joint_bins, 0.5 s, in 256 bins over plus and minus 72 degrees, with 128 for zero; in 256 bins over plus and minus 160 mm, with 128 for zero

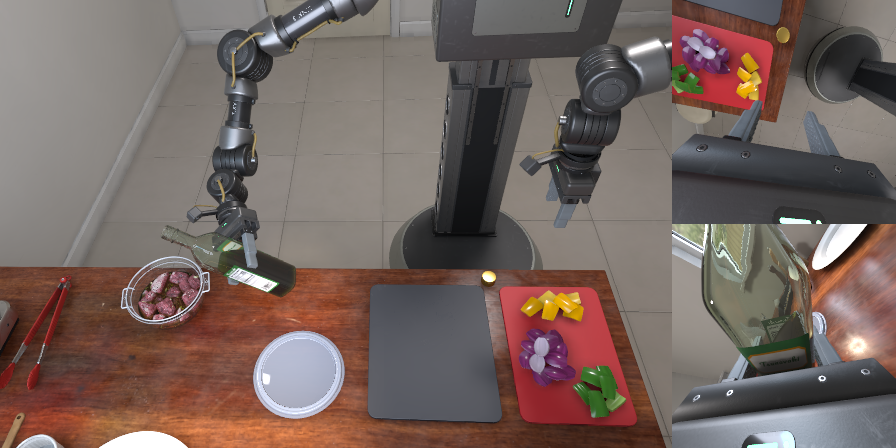R joints 14 68 -56 72 30 24 123, 561 -580 145, 94 30 -17, 9 -69 -72, 61. L joints 100 5 -108 104 -71 5 98, 459 40 215, 0 0 -100, -100 0 0, 59. Torso joints 793. Camera 1135 -288 963, -65 -10 -76, -6 100 -8

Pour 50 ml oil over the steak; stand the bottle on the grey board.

125 127 132 119 129 135 137 119 128 128 128 128 128 128 128 137 128
